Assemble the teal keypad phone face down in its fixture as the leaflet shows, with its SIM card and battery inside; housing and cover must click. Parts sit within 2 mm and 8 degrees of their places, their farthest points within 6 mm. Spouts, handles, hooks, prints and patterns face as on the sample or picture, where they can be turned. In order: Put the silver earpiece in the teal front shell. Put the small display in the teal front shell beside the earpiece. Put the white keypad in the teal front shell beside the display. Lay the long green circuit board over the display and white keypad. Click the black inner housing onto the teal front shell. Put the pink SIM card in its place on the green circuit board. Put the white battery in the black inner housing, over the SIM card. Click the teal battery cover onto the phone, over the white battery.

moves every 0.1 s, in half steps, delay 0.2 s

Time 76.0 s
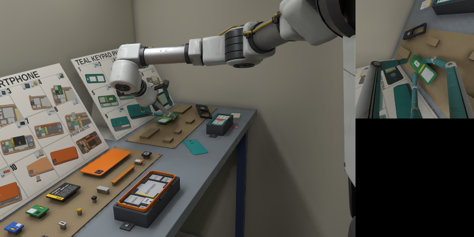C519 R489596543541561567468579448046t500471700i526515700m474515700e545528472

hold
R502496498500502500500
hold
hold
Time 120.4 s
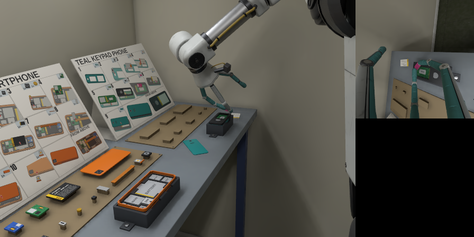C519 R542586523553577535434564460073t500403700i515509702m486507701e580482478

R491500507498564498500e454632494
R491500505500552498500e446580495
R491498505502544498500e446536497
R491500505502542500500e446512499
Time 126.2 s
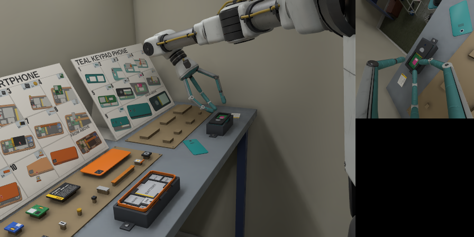C519 R531588528556577468428564527037t500466700i518510699m482510700e543512475

Rt500503499i494497499m506497498
Rt500501500i503502500m497502500
R509492495500492500500m495503500
R516486500500480500500
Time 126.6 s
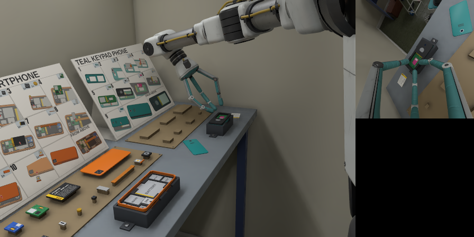C519 R531588528556577468428564527028t500475699i516509699m484509699e543512475

R527484507502462500500
R535486512502448500500
R536490515502438500500
R534492514502434500500
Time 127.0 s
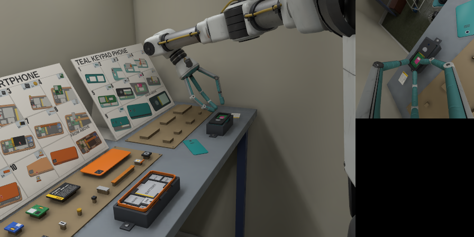C519 R534587530560577476425564517035t500476700i520512699m479512700e552509478

R532494514504434500500
R533494512504434500500
R535496512504434500500
R533496512502434500500
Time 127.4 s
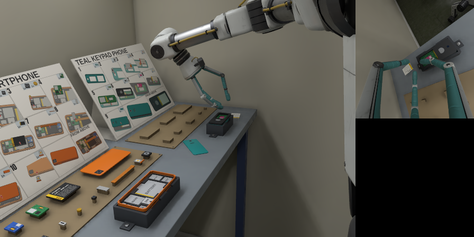C519 R540586535564577502424564489035t500476700i521512699m479512700e568504480

R533498512502434500500
R533498512502434502500
R535502512502432502500
R537504513502432502500e589454481
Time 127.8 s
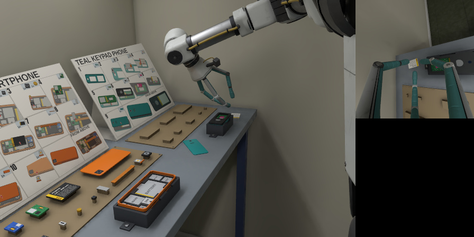C519 R544586539560576524432564466035t500476700i521512699m479512700e578499479

R536508515502432502500
R536514515502434502500
R536522515501434504500
R533532512501436504500
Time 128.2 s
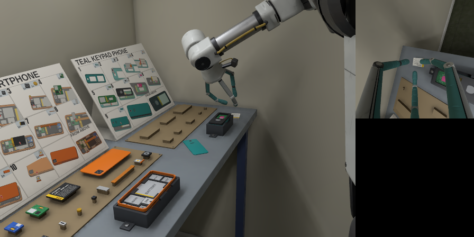C519 R549587543545576546450564443035t500476700i521512699m479512700e593491476

R525532507501448504500
R516526500500464502500
R506516499500480502500
hold
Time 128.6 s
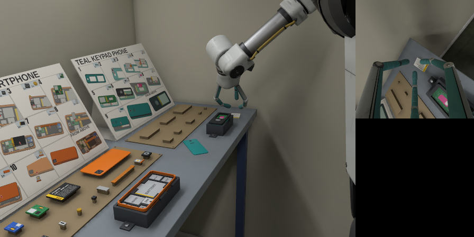C519 R553592547524576560472565429035t500476700i521512699m479512700e604483472

hold
hold
hold
hold
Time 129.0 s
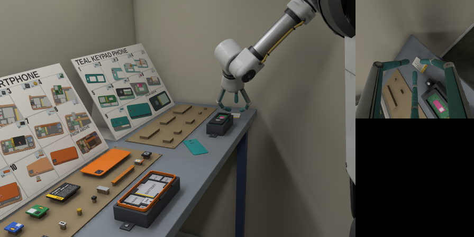C519 R553594547518577562478564427035t500476700i521512699m479512700e606481471

R505510509
R506522519
R506528519
R502526512
R501516504
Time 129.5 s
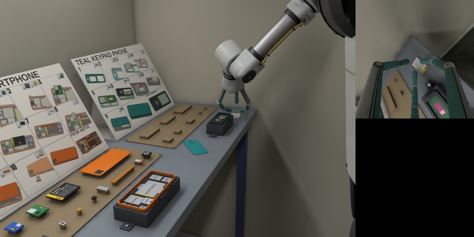C519 R554596548518577562478564427035t500476700i521512699m479512700e605482471

R502510500
R502504498
Re500512502
hold
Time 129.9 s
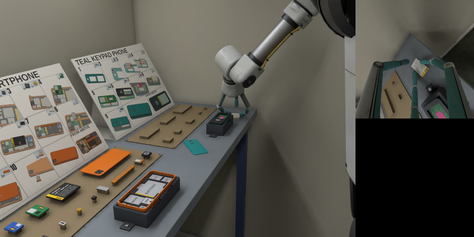C519 R554600550518577562478564427035t500476700i521512699m479512700e603483472

hold
hold
hold
Ri496498501m504498501
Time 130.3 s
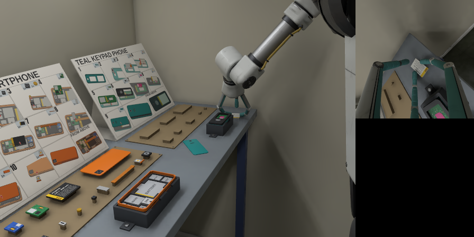C519 R554600550518577562478564427035t500476700i521512699m479512699e604484472

hold
Ri495497501
Ri494498500m504499501
Ri493498500m505499501
Ri493499499m506500500
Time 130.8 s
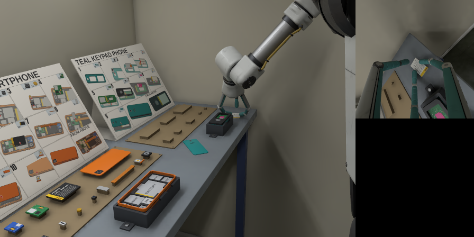C519 R554600550518577562478564427032t500476700i518509701m481510701e604484472

hold
Rm506501499
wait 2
R500488498500498498500
R499474496
R495444489500502500500
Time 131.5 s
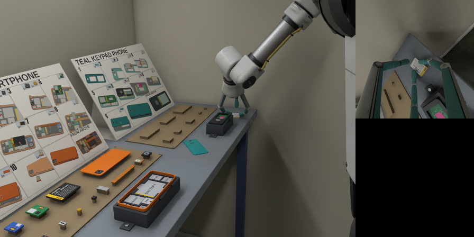C519 R554600550518577562478564426031t500476700i518509702m480510702e604484472

R489418478500506504500
R473406454499512506500
R457412428497514508500
R441442406497516510500e500502500
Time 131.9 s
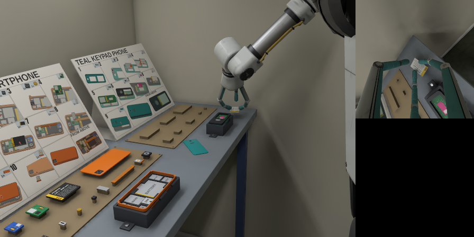C519 R553591548518577561477564427031t500476700i518509702m481511702e606482471

R436470397497516510500e487518508
R440498402499514508500e472526517
R448512417499512506500e469530518
R465518443
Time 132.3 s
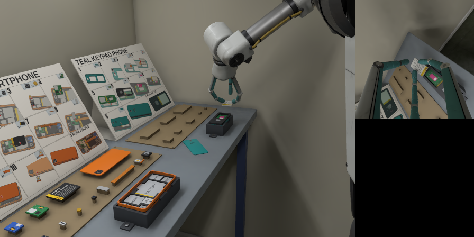C519 R543582534519579558467561428031t500476700i518509702m480511702e608480470

R480518467
R494512485500502500500
R499506494
hold
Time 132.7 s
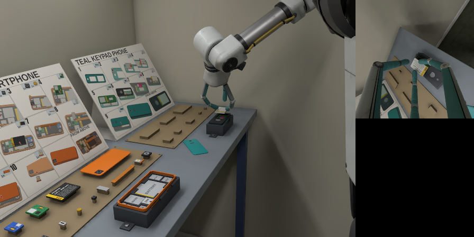C519 R537585524520579558463561430031t500476700i518509702m481511702e604484472

hold
hold
R504504499497504508500
R506512501496506514500
R508514501496508516500
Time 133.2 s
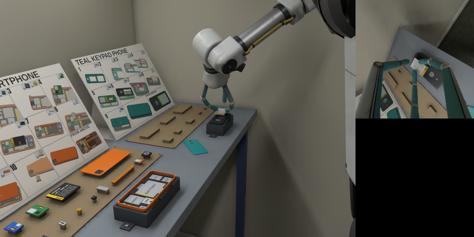C519 R537586524521579557462561430031t500476700i518509702m481511702e603484472

R506512501
R502508500
R502504498
R504500499
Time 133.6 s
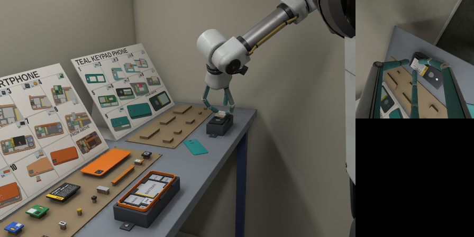C519 R538589525517582555456556430031t500476700i518509702m481511702e605484472

R506498499
R506496499
R504498499
R498502498501500490500
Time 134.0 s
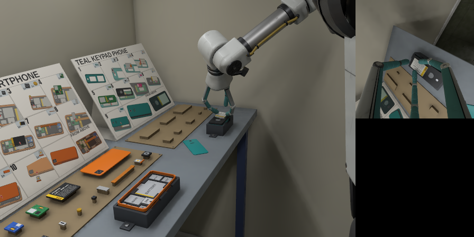C519 R538590525517582555455556430031t500476700i518509702m480511702e605483471

R494508497502500482500
R492506497502500482500
R494500497
hold
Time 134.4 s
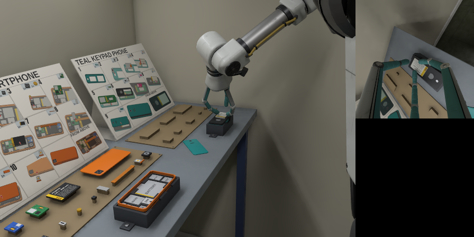C519 R538590525520581555458558430032t500476700i518509702m480511703e603485473

hold
hold
Ri504502500m497503499
Ri505503500m497504499
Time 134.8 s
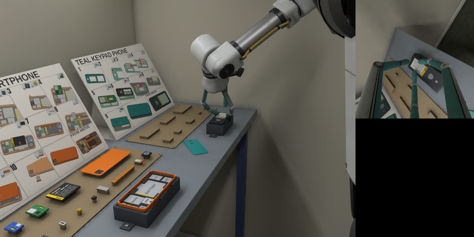C519 R538590525524580556461560431031t500476700i518508702m480511702e600486474

Ri506503500m497504499
Ri503502500m497502498
Ri501501501m496502499
Ri499501501m500499498
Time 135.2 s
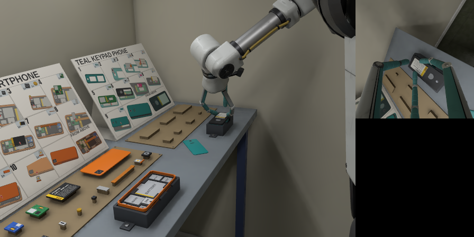C519 R538590525524580556461560431037t500476700i522510701m477514701e600486474

Ri496500501m502498499
Ri495500501m503498500
Ri495500501
Ri497501500
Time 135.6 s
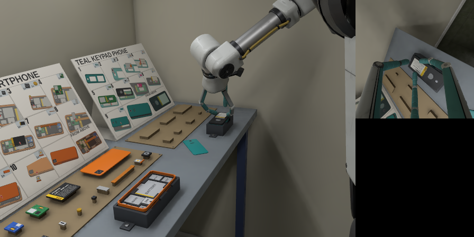C519 R538590525524580556461560431035t500476700i520509702m477513699e600486474

Ri500502499
Ri503503499
Ri504502499
Ri505502499
